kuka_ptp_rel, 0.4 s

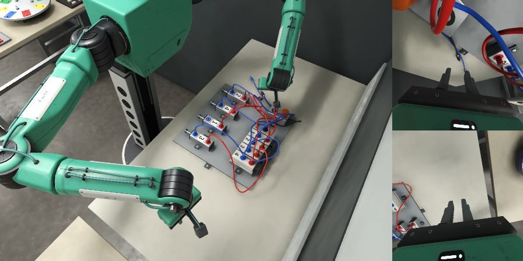R joints 90 69 -93 100 90 -86 38, 566 -440 214, 1 1 -100, -12 -99 -1, 20. L joints 94 34 -122 103 92 -95 8, 489 269 96, -30 50 -82, -86 -51 1, 34. Torso joints 732. Base. Camera 731 -589 956, -35 45 -82, 80 60 -1

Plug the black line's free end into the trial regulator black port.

R: PTP_REL {A1 0.16, A2 -0.02, A3 0.07, A4 -0.06, A5 0.11, A6 -0.21, A7 -0.04}
L: PTP_REL {A1 -0.90, A2 -0.39, A3 -0.21, A4 -0.58, A5 -0.83, A6 0.23, A7 -0.70}
SET_torso({t1 -2.0})
